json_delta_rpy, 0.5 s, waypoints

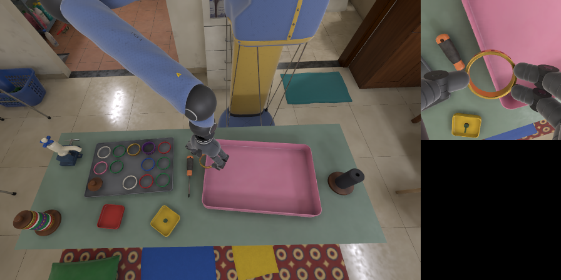R 688 -332 180, 1 1 -100, 47 88 1, 53, tips 0 -38 163, 15 37 165, -15 37 165. Base. Camera 997 -295 914, -48 -3 -88, 1 100 -4

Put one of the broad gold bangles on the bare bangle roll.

{"arm": {"position": {"x": 23.5, "y": 197.0, "z": 4.7}, "rotation": {"roll": 0.4, "pitch": 0.0, "yaw": 8.8}, "grip": 0.25, "thumb": {"thumb_x": 0.0, "thumb_y": 6.3, "thumb_z": -2.2}, "index": {"index_x": 0.0, "index_y": -4.5, "index_z": -1.9}, "middle": {"middle_x": 0.0, "middle_y": -5.6, "middle_z": -1.6}}, "base": {"forward": 0.0, "left": 0.2, "turn_left": 0.0}}
